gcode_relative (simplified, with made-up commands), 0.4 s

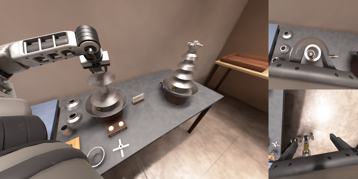R 387 -308 361, 0 0 -100, 0 -100 0, 110. L 391 432 364, 41 50 -77, 77 -63 0, 54. Base. Head 31 38. Camera 114 45 573, 67 41 -61, 52 -85 0

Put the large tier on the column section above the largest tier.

T2 G91 G1 X-0.9 Y2.0 Z-25.3 A0.0 B0.0 C0.0 S44.3
